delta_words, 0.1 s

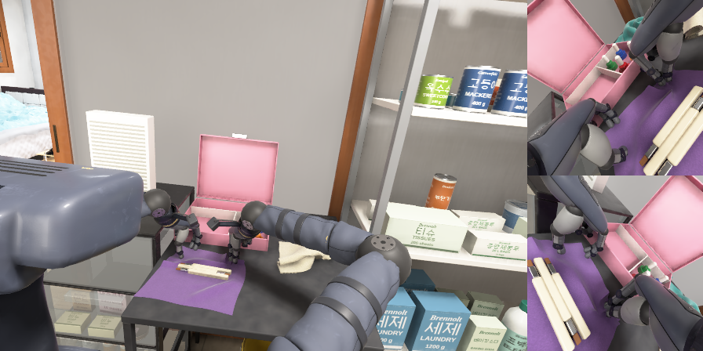R -36 529 746, 0 100 0, -31 0 95, 0, tips 17 41 126, 27 49 125, 7 50 126, -10 43 56, -22 42 51. L -184 531 769, 0 100 1, -44 1 -90, 41, tips 15 -18 124, 23 -73 125, 6 -74 125, -10 -40 66, -21 -39 59. Base. Camera 545, 3 33 94, 100 -9 0

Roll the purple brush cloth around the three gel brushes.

R down 3 away 1 tipaway 0 open 1t501532486i492486494m498486492r500500500l501500500 L down 5 tipaway 0 close 9t500493501i501508501m500508501r500500500l500500501 B500500500
